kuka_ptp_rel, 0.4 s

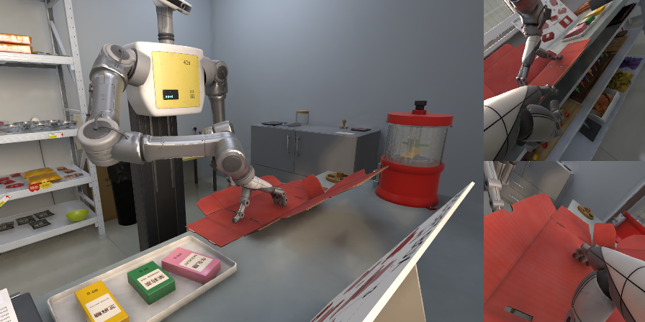R joints 42 33 -53 91 72 -59 -34, 616 -69 794, 1 -1 -100, 13 99 0, 104, tips 6 -40 114, 25 142 111, 7 144 111, -12 143 108. L joints -8 13 -51 130 -13 -79 23, 377 42 802, 4 -2 -100, -90 42 -4, 0, tips 29 -91 94, 32 -147 113, 5 -44 70, -11 -41 63. Torso joints 765. Base. Camera 1114 -642 1165, -68 69 -25, 71 70 0

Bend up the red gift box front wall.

R: PTP_REL {A1 0.01, A2 -0.05, A3 -0.02, A4 -0.07, A5 -0.01, A6 0.01, A7 -0.02}
R: SET_middle({middle_x 0.0, middle_y -1.2, middle_z 1.2})
L: PTP_REL {A1 11.32, A2 -0.33, A3 3.20, A4 -0.73, A5 8.85, A6 -10.44, A7 2.22}
L: SET_index({index_x -9.0, index_y -2.6, index_z -3.2})
